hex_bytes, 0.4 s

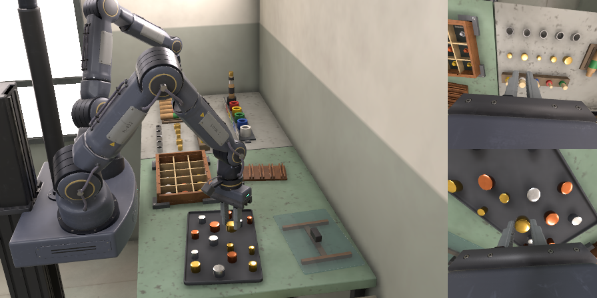R -2 782 1168, 0 100 0, -80 0 61, 29. L -210 655 1820, 0 100 0, -13 0 99, 14. Base. Camera 840, -1 43 90, 100 3 0

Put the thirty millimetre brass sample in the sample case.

613B246A8800800800FFC800801800800800800DF0800800800
